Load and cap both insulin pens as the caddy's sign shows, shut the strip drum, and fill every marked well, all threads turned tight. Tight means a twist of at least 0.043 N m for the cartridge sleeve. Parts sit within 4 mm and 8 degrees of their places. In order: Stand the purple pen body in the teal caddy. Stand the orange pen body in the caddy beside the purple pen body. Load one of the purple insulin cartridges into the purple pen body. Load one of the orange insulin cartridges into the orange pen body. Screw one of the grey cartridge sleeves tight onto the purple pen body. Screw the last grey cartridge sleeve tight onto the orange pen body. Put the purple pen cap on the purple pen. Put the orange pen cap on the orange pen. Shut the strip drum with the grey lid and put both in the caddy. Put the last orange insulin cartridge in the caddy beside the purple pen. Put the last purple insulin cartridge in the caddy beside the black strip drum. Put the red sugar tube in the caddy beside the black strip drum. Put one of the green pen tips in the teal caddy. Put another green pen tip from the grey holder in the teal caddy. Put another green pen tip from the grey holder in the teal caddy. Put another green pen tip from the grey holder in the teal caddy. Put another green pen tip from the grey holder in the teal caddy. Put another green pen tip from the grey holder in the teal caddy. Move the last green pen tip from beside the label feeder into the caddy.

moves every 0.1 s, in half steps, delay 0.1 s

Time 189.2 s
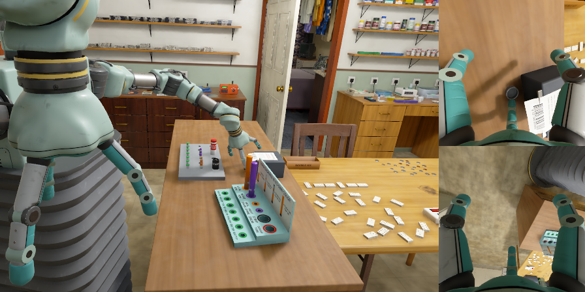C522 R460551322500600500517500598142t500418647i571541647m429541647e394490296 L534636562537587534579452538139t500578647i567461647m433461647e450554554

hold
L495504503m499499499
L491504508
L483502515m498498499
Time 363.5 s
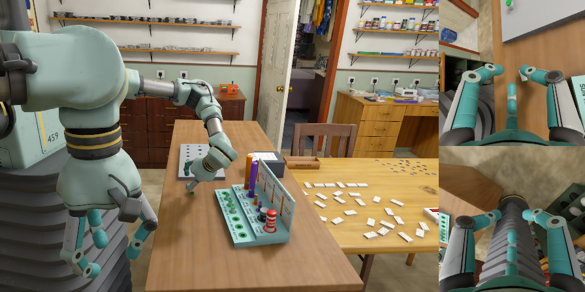C522 R464571330500600500401500485042t500471647i526515647m475515646e407510289 L479631494455568558588523541034t500525647i521488647m478487647e481558519

L498506496503538522500
L497506498502536520500
L497506498502532517500
L497506500502526514500
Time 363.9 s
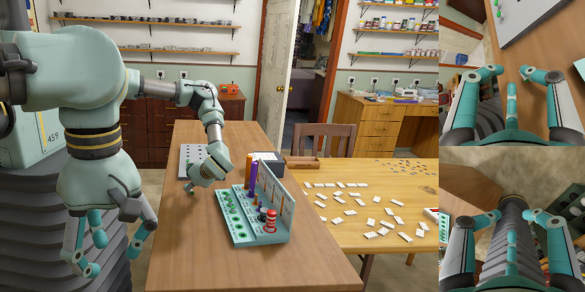C522 R464571330500600500401500485042t500471647i526515647m475515646e407510289 L479632494461561568591534522034t500525647i521488647m478487647e485557510

L497504500501520511500
L499502502501512508500
L499500502499506504500
hold
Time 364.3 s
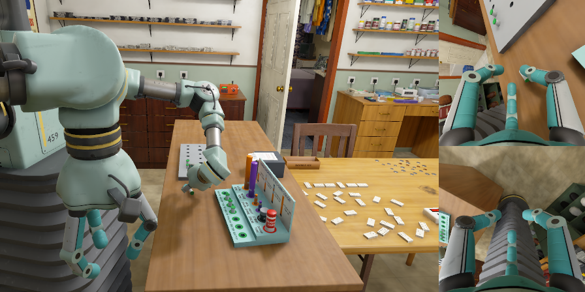C522 R464571330500600500401500485042t500471647i526515647m475515646e407510289 L479633494464558573591541512034t500525647i521488647m478487647e486557506

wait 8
L498498503
hold
hold
L498508503500504500500t500498499i498501499m502501499
L496516502501508498500t500494498i493504497m506504497
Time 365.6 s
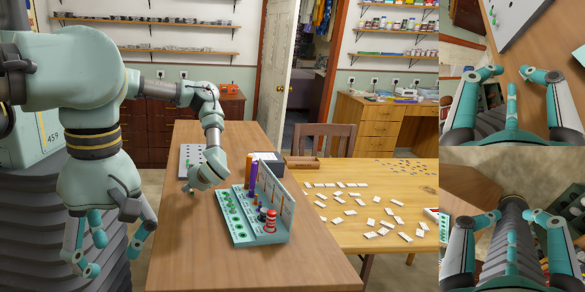C522 R464571330500600500401500485042t500471647i526515647m475515646e407510289 L479633494465558573591541511034t500525647i521488647m478487647e486557506

L496528502t500499499i498501499m501501499
L497530500t500497499i496502499m504502499
L499530502t500495499i493504498m507504498
L499528502t500499501i500500501m500500501
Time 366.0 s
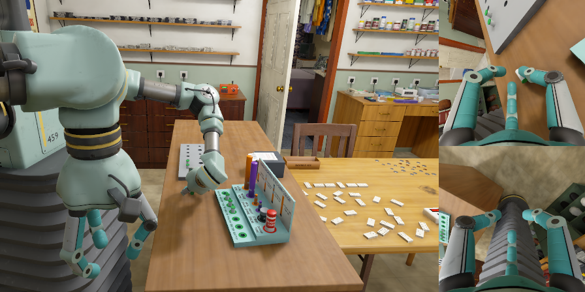C522 R464571330500600500401500485042t500471647i526515647m475515646e407510289 L479638494467558575591540509025t500521645i517490645m482490645e486561504

L499520502t500501501i500500501m499500501
L499514502t500498499i497502499m503502499
Lt500499500i500500501m500500501
Lt500497499i496502498m503502499
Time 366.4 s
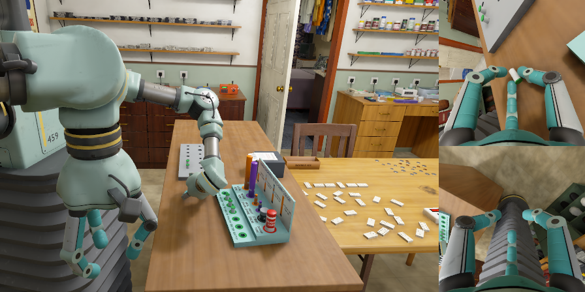C522 R464571330500600500401500485042t500471647i526515647m475515646e407510289 L479642494467558575591540509018t500518645i514492645m485492645e486563503

Lt500503502i504498502m497498502
Lt500504502
Lm496498503
Lt500505502m496498502
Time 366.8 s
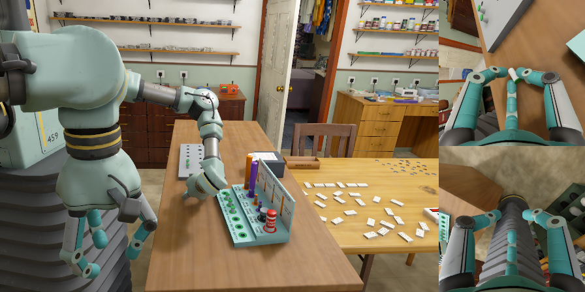C522 R464571330500600500401500485042t500471647i526515647m475515646e407510289 L479642494467558575591540509020t500517645i516491646m485491646e486563503

Lt500505503m495498502
Lt500500502i496502500m501502501
Lt500498501i495503500m503503500
Lt500496501m504504500
Lt500497499i495503498m504504498
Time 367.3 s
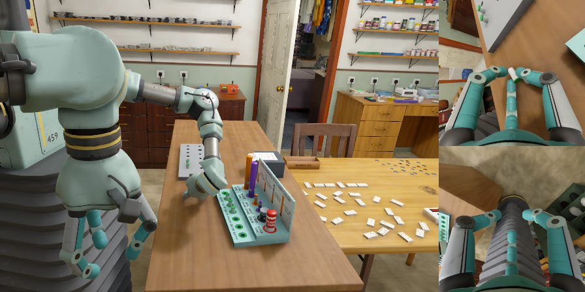C522 R464571330500600500401500485042t500471647i526515647m475515646e407510289 L479642494468558575591540509016t500516646i514492647m486491647e486563503

Lt500496498i495503497m505504497
Lt500495498i495503497m507505496
Lm506505497
Lt500497499i499500500m503504498
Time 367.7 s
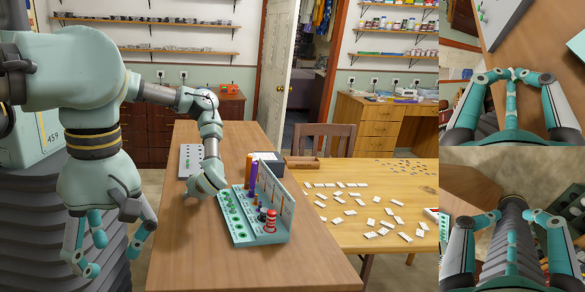C522 R464571330500600500401500485042t500471647i526515647m475515646e407510289 L479642494468558575591540508008t500513646i508496644m489491646e486563503

Lm502505499
hold
hold
L499496502497500500500
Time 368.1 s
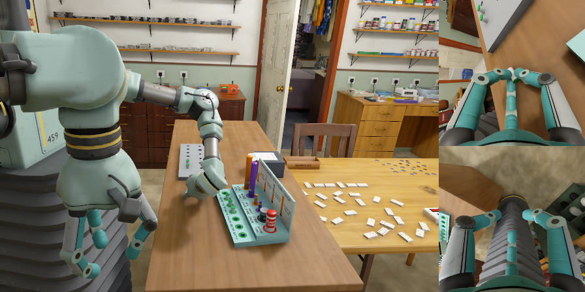C522 R464571330500600500401500485042t500471647i526515647m475515646e407510289 L479642494468558575591540508009t500513646i508495644m488491647e486563503

L499492502493502499500
L498486503485504496500
L498482503479504494500
L496478505472504493500
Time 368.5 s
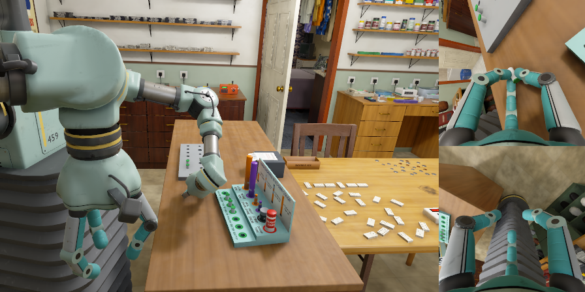C522 R464571330500600500401500485042t500471647i526515647m475515646e407510289 L479641494470564571592539504009t500514646i508495644m488491647e485561508

L496478505468506492500
L496478505462508493500
L496480505459508490500
L496480505457508489500
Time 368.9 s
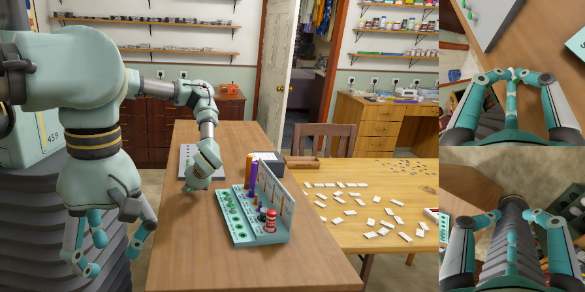C522 R464571330500600500401500485042t500471647i526515647m475515646e407510289 L479638494476578557594535492009t500514646i508495644m488491647e480557520

L498482506457508489500
L499482504457508489500
L499484504458508492500
L500484503458508492500
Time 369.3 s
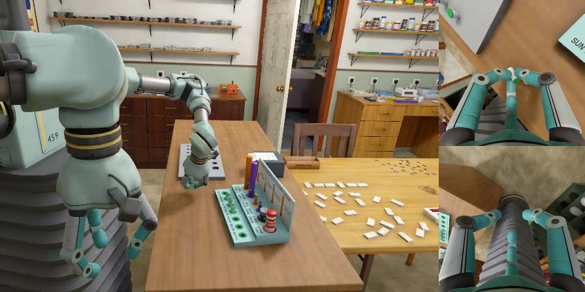C522 R464571330500600500401500485042t500471647i526515647m475515646e407510289 L479635494483592536595525480009t500514646i508495644m488491647e471555535

L500484503457508489500m503506498
L503486502457508489500
L503488502457508489500
L507492501457508489500
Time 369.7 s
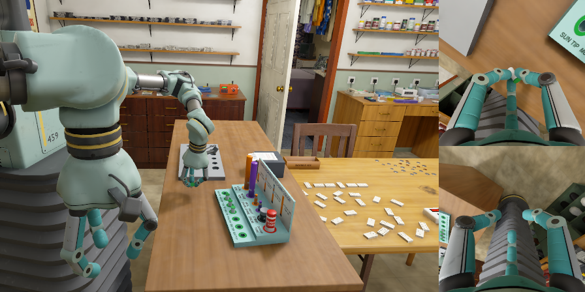C522 R464571330500600500401500485042t500471647i526515647m475515646e407510289 L480633493490599513595514470009t500514646i508495644m488492647e459554547

L507496501457508489500
L508498499457508489500
L508502499457508489500
L508504499457508489500
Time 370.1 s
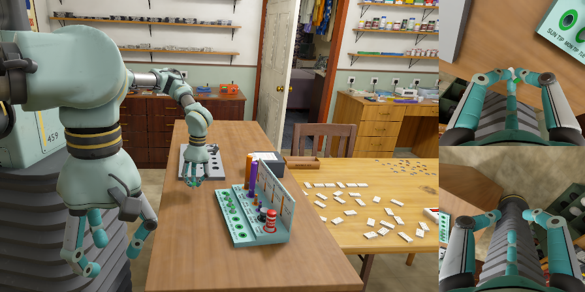C522 R464571331500600500401500485042t500471647i526515647m475515646e407510289 L482633493496599488593500464009t500514646i508495644m488492647e447553556

L507506501457508489500
L506508502457510489500
L506510502457508489500
L503512502462508490500
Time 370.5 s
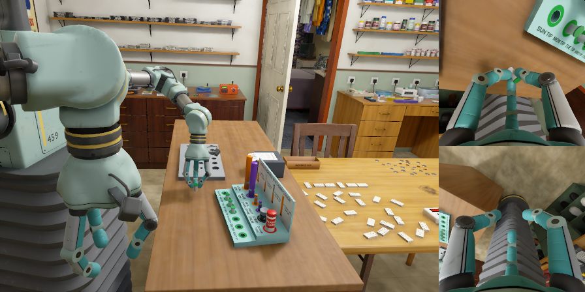C522 R464571331500600500401500485042t500471647i526515647m475515646e407510289 L483635492500593463591485461009t500514646i508495644m488492647e438552561

L502510501469506491500
L502508501477504494500
L500506500484502495500
L500504500490500497500
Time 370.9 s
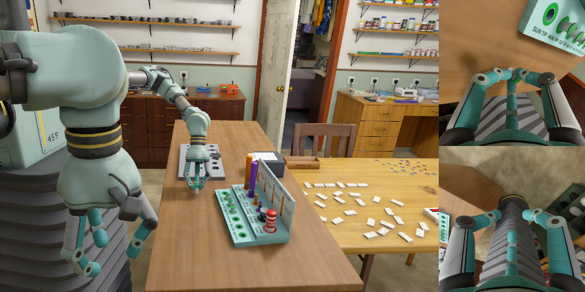C522 R464571331500600500401500485042t500471647i526515647m475515646e407510289 L484637492503586449589475462009t500514646i508495644m488492647e435553562

L497500500
hold
hold
hold
hold
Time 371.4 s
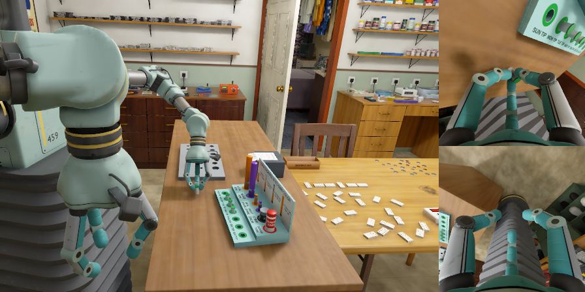C522 R464571331500600500401500485042t500471647i526515647m475515646e407510289 L484637492503585447589473463009t500514646i508495644m488492647e434553562

hold
L497498498
hold
L498496496500502500500
hold
L498496499
